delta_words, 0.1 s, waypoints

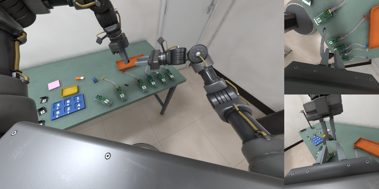R -22 326 451, -95 26 18, 19 0 98, 29. L -89 328 464, 26 96 -5, 20 0 98, 17. Camera 575, 0 82 57, 100 0 0

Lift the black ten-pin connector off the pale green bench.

R left 12 down 4 away 3 tipaway 0 open 1 L right 0 tipaway 0 close 17
